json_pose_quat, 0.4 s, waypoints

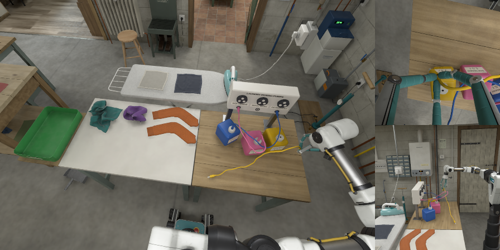R 528 -537 272, 19 -3 -98, 31 95 3, 5, tips 0 -8 198, 9 3 200, -8 3 200. Base. Camera 46 -2 1146, 53 9 -85, 15 -99 -1
{"arm": {"position": [0.528, -0.537, 0.272], "rotation": [0.094, 0.156, 0.983, -0.001], "gripper": 0.005, "thumb": [0.000, -0.008, 0.198], "index": [0.009, 0.003, 0.200], "middle": [-0.008, 0.003, 0.200]}, "base": [0.000, 0.000, 0.000]}

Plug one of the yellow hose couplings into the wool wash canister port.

{"arm": {"position": [0.632, -0.508, 0.259], "rotation": [0.087, 0.232, 0.950, 0.191], "gripper": 0.000, "thumb": [0.000, -0.007, 0.198], "index": [0.001, 0.001, 0.197], "middle": [0.000, 0.000, 0.197]}, "base": [0.000, 0.000, -0.001]}
